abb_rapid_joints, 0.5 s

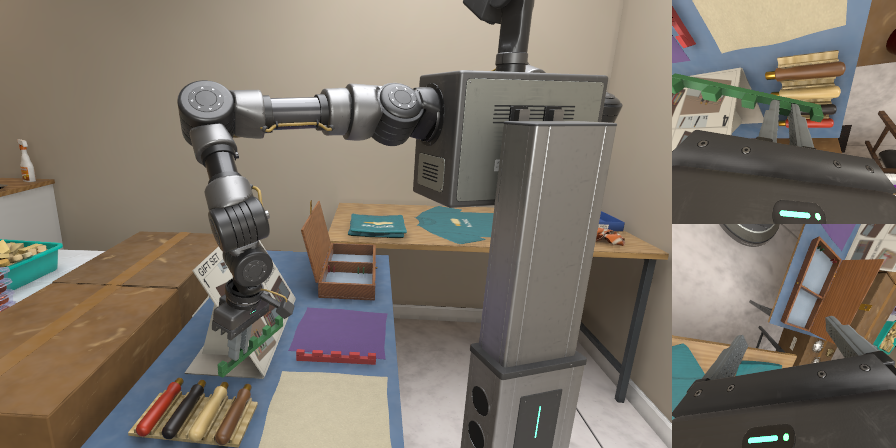R joints 110 11 -138 44 -53 70 120, 677 -193 440, -14 43 -89, -28 85 45, 110. L joints -41 94 -92 111 58 -16 120, -26 611 149, 21 11 -97, -71 70 -7, 15. Torso joints 913. Base. Camera -805 635 622, 93 -26 -27, -27 -96 1
T_ROB_R: MoveAbsJ [109.9,10.6,-138.0,43.8,-53.4,70.3,120.3], vmax, fine, tool0;
T_ROB_R: g_MoveTo 110.0;
T_ROB_L: MoveAbsJ [-40.9,93.8,-91.7,111.3,57.6,-16.2,120.5], vmax, fine, tool0;
T_ROB_L: g_MoveTo 14.9;
Set_torso [913.4];
Set_base [0.0,0.0,0.0];

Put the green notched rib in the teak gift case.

T_ROB_R: MoveAbsJ [110.0,10.6,-138.0,43.8,-53.4,70.2,120.3], vmax, fine, tool0;
T_ROB_L: MoveAbsJ [-36.6,86.0,-87.4,124.4,62.4,-21.4,103.0], vmax, fine, tool0;
T_ROB_L: g_MoveTo 0.0;
